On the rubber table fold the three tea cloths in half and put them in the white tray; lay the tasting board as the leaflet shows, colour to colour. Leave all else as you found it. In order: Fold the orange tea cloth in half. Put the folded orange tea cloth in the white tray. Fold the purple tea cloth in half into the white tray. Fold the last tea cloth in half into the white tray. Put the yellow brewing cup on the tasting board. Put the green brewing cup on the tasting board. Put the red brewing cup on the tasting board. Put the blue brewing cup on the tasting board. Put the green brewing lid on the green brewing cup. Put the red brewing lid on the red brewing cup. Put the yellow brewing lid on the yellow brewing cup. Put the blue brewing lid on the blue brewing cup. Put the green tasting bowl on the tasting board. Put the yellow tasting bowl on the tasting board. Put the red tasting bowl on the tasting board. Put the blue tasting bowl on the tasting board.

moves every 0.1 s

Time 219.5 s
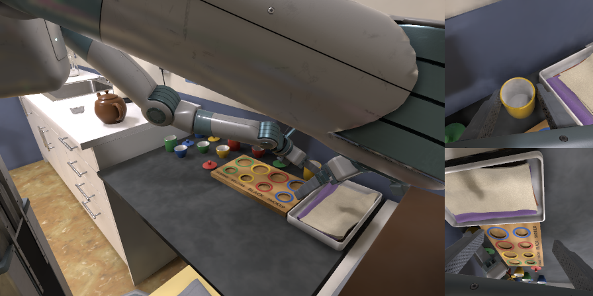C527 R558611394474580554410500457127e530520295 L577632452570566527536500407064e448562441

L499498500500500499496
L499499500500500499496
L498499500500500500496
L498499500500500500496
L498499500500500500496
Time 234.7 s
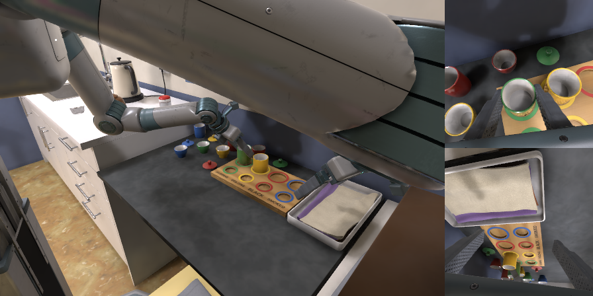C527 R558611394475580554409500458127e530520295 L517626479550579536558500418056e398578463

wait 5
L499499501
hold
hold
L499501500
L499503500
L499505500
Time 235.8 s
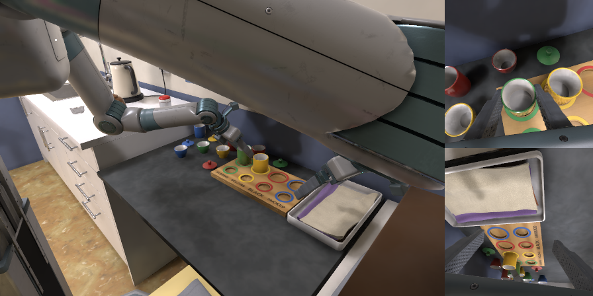C527 R558611394475580554409500458127e530520295 L517627479550579536558500418056e398578463

L499506500
L499505500
L499503500
L499501500
hold
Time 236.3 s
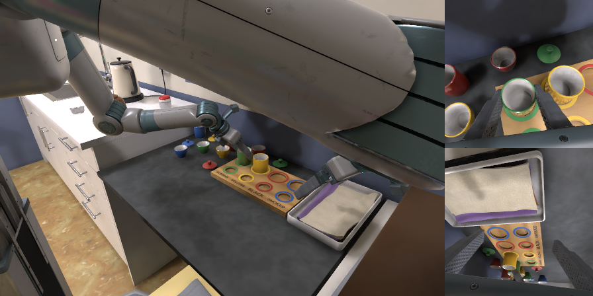C527 R558611394475580554409500458127e530520295 L517629479550579536558500418056e398578463

hold
hold
L499499500500500500510
hold
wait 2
L497495499
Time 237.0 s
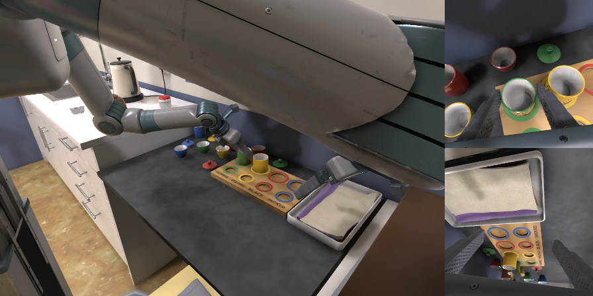C527 R558611394475580554409500458127e530520295 L517629479550579536558500418066e398578463

L495488497
L491479494e497499505
L486469491
L482469492
L479476498501499499500
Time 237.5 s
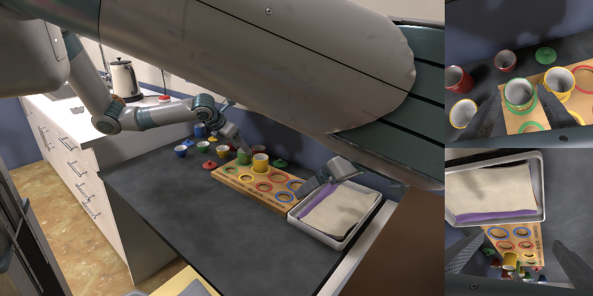C527 R558611394475580554409500458127e530520295 L514622477551579536558500418066e395578464

L474487508502499498500
L466494521502498497500
L460498532503498496500
L457499537503498496500
L462500539503497496500e458489521
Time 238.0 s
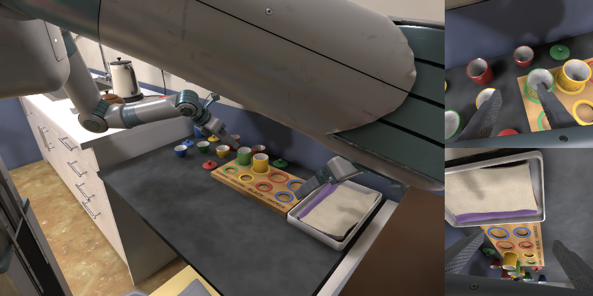C527 R558611394475580554409500458127e530520295 L502618483552576539559500419066e381577469

L472500537503497495500
L486501539504497495500
L499502543504497495500
L510502546504497495500
L517502547504497495500
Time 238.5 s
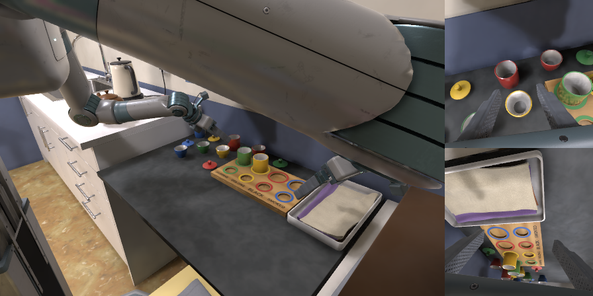C527 R558611394475580554409500458127e530520295 L494618499555571544562500422066e372573475

L518502541503498496500
L516501531503498497500
L512500520
L506499510501499498500
hold
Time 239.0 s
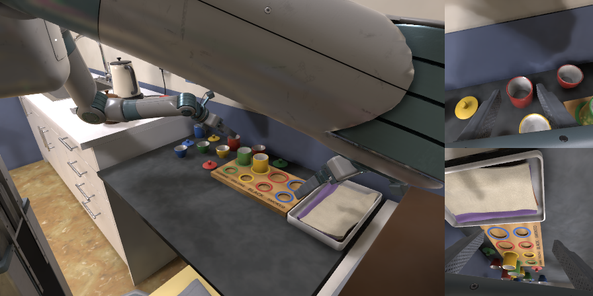C527 R558611395475580554409500458127e530520295 L501619514557566549565500424066e377572477

L500499501
hold
hold
L503505503500500500510
L507512506
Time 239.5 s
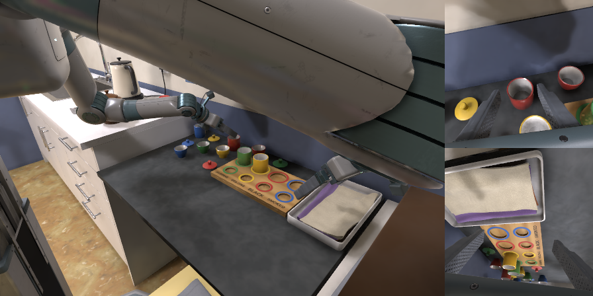C527 R558611394475580554409500458127e530520295 L501620514558566549565500424068e377573477

L511519508
L513523509e518501500
L513523509
L512521509
L509516507
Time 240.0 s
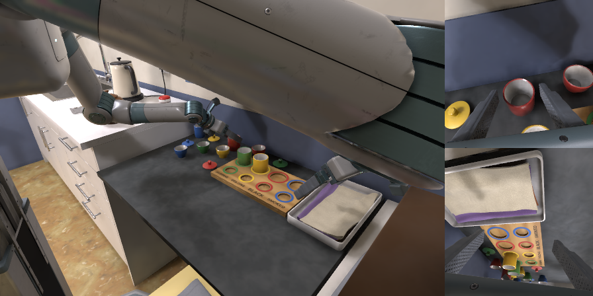C527 R558611395475580554409500458127e530520295 L507629518558566549565500424076e384573477

L505512505
L503506503
hold
hold
hold
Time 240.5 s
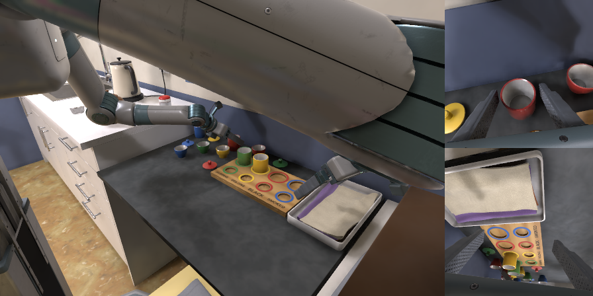C527 R558611394475580554409500458127e530520295 L508632519558566549565500424076e386573476

hold
L499499500500500500496
hold
L499499500500500500496
hold
L499499500500500500496
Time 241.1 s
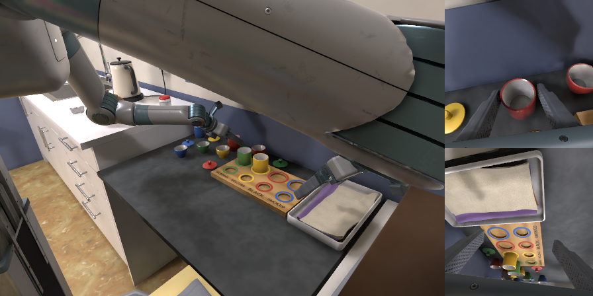C527 R558611394475580554409500458127e530520295 L508632519557566549565500424068e386573476

hold
L499499500500500500496
hold
L499499499500500500496
hold
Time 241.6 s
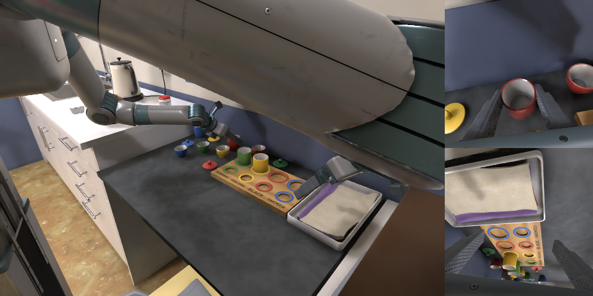C527 R558611394475580554409500458127e530520295 L508632519557566549565500424057e386573476

L499499499500500500496
hold
L499499500500500500496
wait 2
L499495500
L499490500
L499483499
L498477499
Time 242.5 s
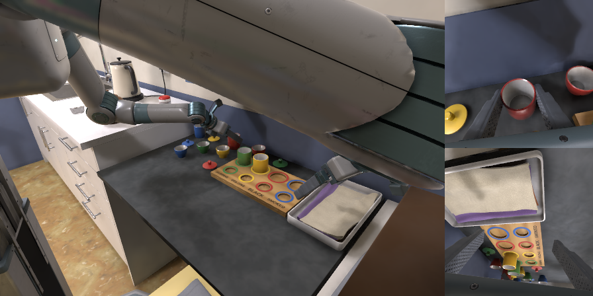C527 R558611395475580554409500458127e530520295 L508629519557566549565500424057e386573477

L496470496
L493467491
L489472483
L484482476
L478490467501499499505e481506487
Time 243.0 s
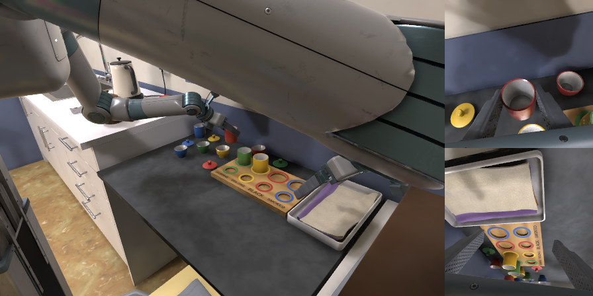C527 R558611395475580554409500458127e530520295 L505619515557566549565500424057e382573478

L473496459e477508480
L471497452
L471498450
L476498450
L482500452500499500500
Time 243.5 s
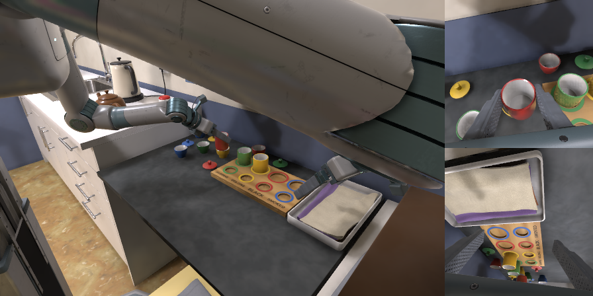C527 R558611394475580554409500458127e530520295 L494618495557565550565500424057e371576468

L490502451
L497504450e504513465
L505506449500499500500e512513464
L513507449e519512463
L520506453500499500500e526511464
